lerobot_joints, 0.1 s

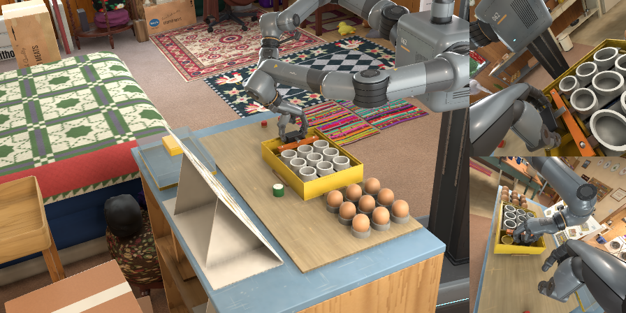R joints 87 89 -79 118 116 -50 -20, 542 -187 963, 0 0 -100, 48 88 0, 9, tips 17 29 123, 25 64 125, 6 44 75, -13 40 66. L joints 85 25 -73 66 123 -101 -108, 526 -17 864, 0 -1 -100, 98 20 0, 48, tips 17 -14 124, 26 -78 125, 6 -78 125, -14 -43 56. Torso joints 554. Base. Camera 950 1445 1704, -13 -85 -51, -98 20 -9
{"right_j1.pos": 86.8, "right_j2.pos": 88.8, "right_j3.pos": -79.2, "right_j4.pos": 117.8, "right_j5.pos": 116.3, "right_j6.pos": -49.6, "right_j7.pos": -19.5, "right_grip.pos": 9, "right_thumb_x.pos": 17.1, "right_thumb_y.pos": 28.7, "right_thumb_z.pos": 123.4, "right_index_x.pos": 25.0, "right_index_y.pos": 64.0, "right_index_z.pos": 125.0, "right_middle_x.pos": 5.6, "right_middle_y.pos": 43.9, "right_middle_z.pos": 75.1, "right_ring_x.pos": -13.1, "right_ring_y.pos": 40.5, "right_ring_z.pos": 66.2, "left_j1.pos": 85.4, "left_j2.pos": 24.9, "left_j3.pos": -73.3, "left_j4.pos": 66.1, "left_j5.pos": 123.3, "left_j6.pos": -100.8, "left_j7.pos": -108.3, "left_grip.pos": 50, "left_thumb_x.pos": 16.8, "left_thumb_y.pos": -13.5, "left_thumb_z.pos": 123.9, "left_index_x.pos": 26.4, "left_index_y.pos": -78.3, "left_index_z.pos": 124.8, "left_middle_x.pos": 5.6, "left_middle_y.pos": -78.3, "left_middle_z.pos": 124.6, "left_ring_x.pos": -13.6, "left_ring_y.pos": -43.2, "left_ring_z.pos": 56.3, "t1.pos": 554.2, "forward.pos": 0.0, "left.pos": 0.0, "turn_left.pos": 0.0}

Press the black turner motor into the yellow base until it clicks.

{"right_j1.pos": 86.8, "right_j2.pos": 88.8, "right_j3.pos": -79.2, "right_j4.pos": 117.9, "right_j5.pos": 116.3, "right_j6.pos": -49.6, "right_j7.pos": -19.5, "right_grip.pos": 10, "right_thumb_x.pos": 17.1, "right_thumb_y.pos": 28.5, "right_thumb_z.pos": 123.4, "right_index_x.pos": 24.8, "right_index_y.pos": 63.9, "right_index_z.pos": 125.0, "right_middle_x.pos": 5.6, "right_middle_y.pos": 43.9, "right_middle_z.pos": 74.6, "right_ring_x.pos": -13.3, "right_ring_y.pos": 40.5, "right_ring_z.pos": 65.8, "left_j1.pos": 85.4, "left_j2.pos": 25.2, "left_j3.pos": -73.1, "left_j4.pos": 66.6, "left_j5.pos": 123.3, "left_j6.pos": -100.8, "left_j7.pos": -108.0, "left_grip.pos": 55, "left_thumb_x.pos": 16.8, "left_thumb_y.pos": -10.5, "left_thumb_z.pos": 123.9, "left_index_x.pos": 26.4, "left_index_y.pos": -81.3, "left_index_z.pos": 124.8, "left_middle_x.pos": 5.6, "left_middle_y.pos": -81.3, "left_middle_z.pos": 124.6, "left_ring_x.pos": -13.5, "left_ring_y.pos": -43.3, "left_ring_z.pos": 56.3, "t1.pos": 554.2, "forward.pos": 0.0, "left.pos": 0.0, "turn_left.pos": 0.0}
